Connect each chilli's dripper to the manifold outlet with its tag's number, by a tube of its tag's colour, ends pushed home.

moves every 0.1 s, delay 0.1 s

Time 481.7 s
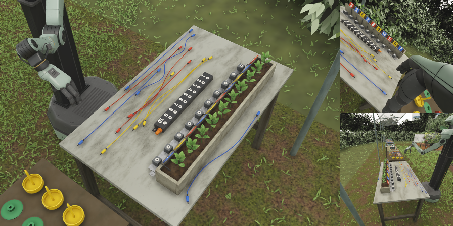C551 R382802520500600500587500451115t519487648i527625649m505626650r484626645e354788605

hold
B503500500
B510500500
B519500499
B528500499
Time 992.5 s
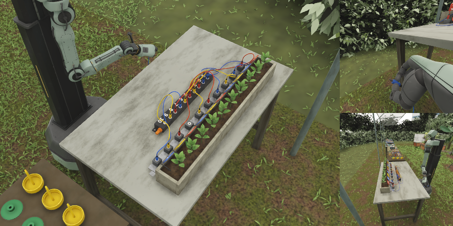C551 R465900707501577564600500498001t523540629i525567631m508554576r487552568e359870626

R500499500
R500496500e500496500
R500489500e500489500
R500481500e500482500
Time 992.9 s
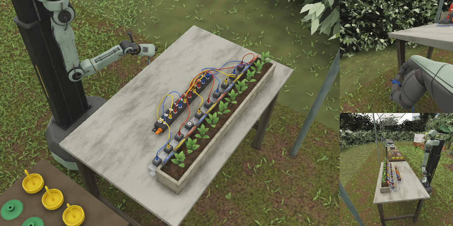C551 R465897707501577564600500498001t523540629i525567631m508554576r487552568e359868626

R500476500e500479500
R500474500e500479500
R500476500e500480500
R500480500e500480500
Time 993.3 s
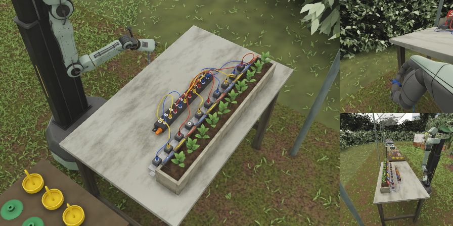C551 R465887707502577564600500498001t523540629i525567631m508554576r487552568e359858626

R500480500e500480500
R500480500e499480500
R500483499e499480500
R500489499e499482499
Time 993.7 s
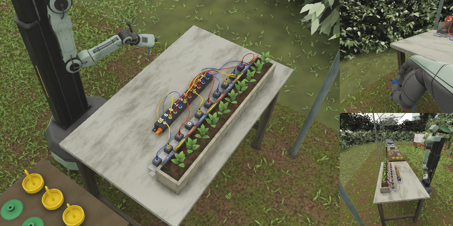C551 R465878707501577564600500498001t523540629i525567631m508554576r487552568e359849626

R500496500
hold
hold
hold
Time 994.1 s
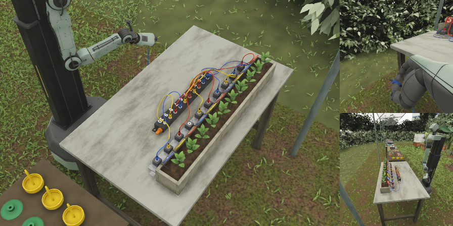C551 R465878707501577564600500498001t523540629i525567631m508554576r487552568e359847626

hold
hold
hold
hold
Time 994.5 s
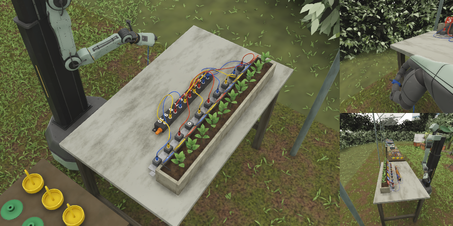C551 R465877707501577564600500498001t523540629i525567631m508554576r487552568e359847626

R503486501503501499500
R506470501505501499500
R509458502507501499500
R511451502509502499500
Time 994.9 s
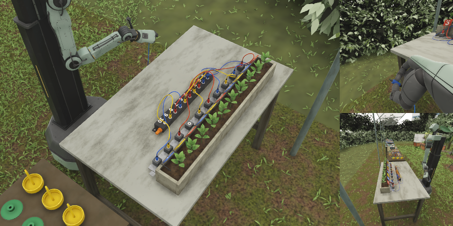C551 R467866708504572569600499496001t523540629i525567631m508554576r487552568e360847627

R512447503510503499500
R512444503510503498500
R512443503511502498500
R512442502511502499500t500505497
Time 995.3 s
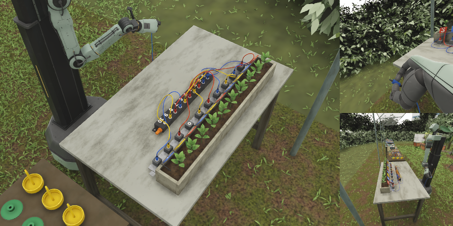C551 R473841709508560580600497492001t523540629i525567631m508554576r487552568e367847631

R512443502511503499500
R512443501511503498500t501507497i501494497
R511444501510502498500i501493496
R510443500510502498500i501494497
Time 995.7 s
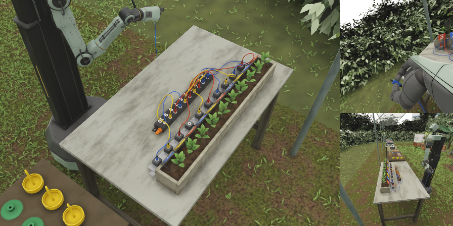C551 R478814710513546588599497487000t523541629i525567631m508554576r487552568e378846635

R510443499511503498500t501507497i501493496
R509443499511503498500t501508497
R509442498511503499500t501509496i501491495
R508442497511503499500t502510495i502491495
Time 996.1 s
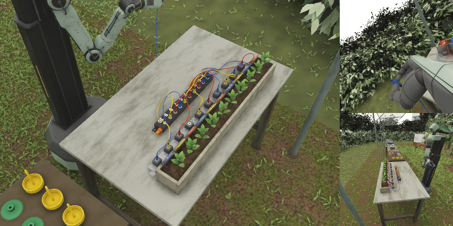C551 R483785710519529594598497481000t523541629i525566631m508554576r487552568e392842640

R508443496511502498500t502511495i502490494
R507442496510502498500
R506442494510503498500i502490495
R505442493511503498500
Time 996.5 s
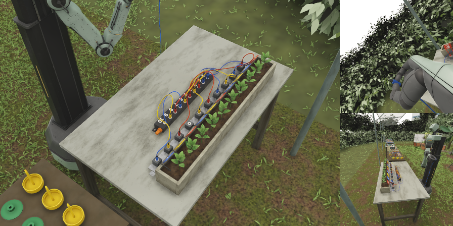C551 R486762708522515596597498478000t523541628i525566630m508554576r487552568e408835645

R505443492511503498500
R505443491511503498500
R504443491511503498500
R504443491510503498500
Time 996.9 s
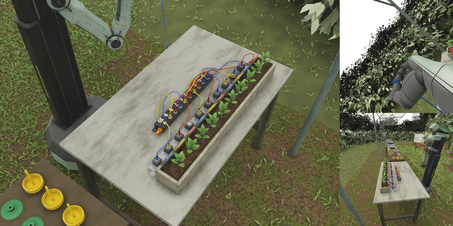C551 R488732704527496596596499473000t523541628i526566631m508554576r487552568e423824650

R504442490507502499500
R504442489504501499500
R505443489
R505445489
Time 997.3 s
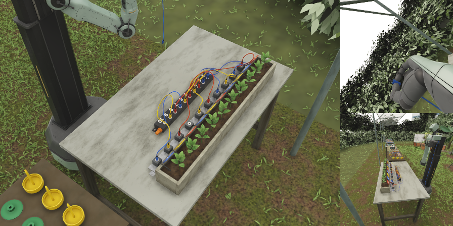C551 R490709700528491596596500472000t523541628i526566631m508554576r487552568e442805653

R504452490
R503459491
R503467492
R503475494t501507497i500493496
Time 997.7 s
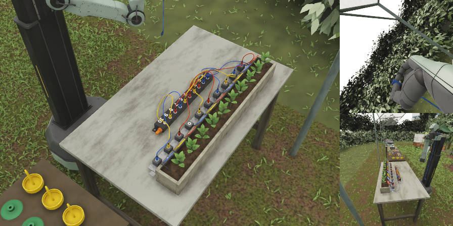C551 R492689695528491596596499472000t523541628i526566631m508554576r487552568e454786651

R502486497t501504498i500496497
hold
hold
Ri501495498
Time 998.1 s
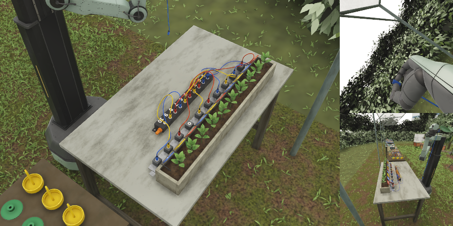C551 R493687695528491595596499472001t523541628i525567630m508554576r487552568e455782651

hold
R500500499
hold
hold
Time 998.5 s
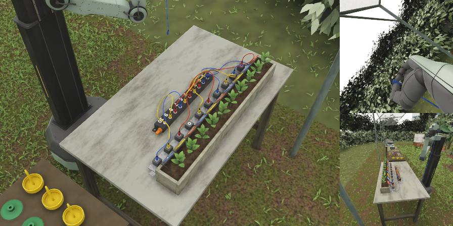C551 R493687695528491595596499471001t523541628i525567631m508554576r487552568e455783651

hold
hold
hold
hold
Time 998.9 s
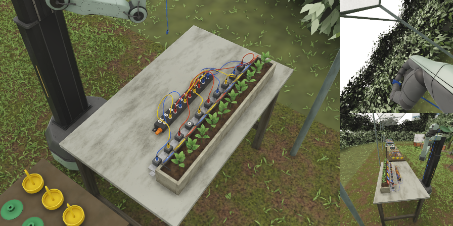C551 R493687695528491595596499471001t523541628i525567631m508554576r487552568e455783651

hold
hold
hold
hold
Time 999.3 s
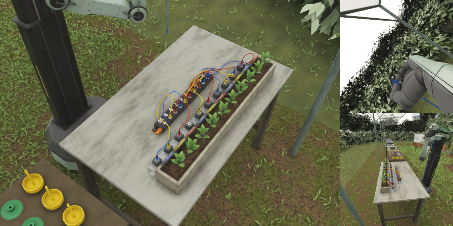C551 R493687695528491595596499471001t523541628i525567631m508554576r487552568e455783651

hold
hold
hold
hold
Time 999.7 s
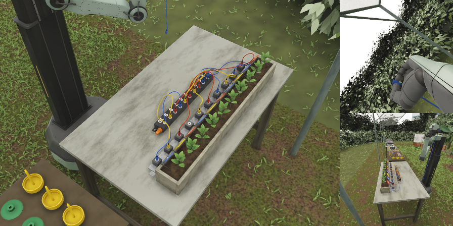C551 R493687695528491595596499471001t523541628i525567631m508554576r487552568e455783651

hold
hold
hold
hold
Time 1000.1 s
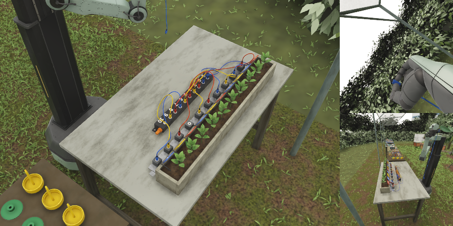C551 R493687695528491595596499471001t523541628i525567631m508554576r487552568e455783651

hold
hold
R500500499
R500500495
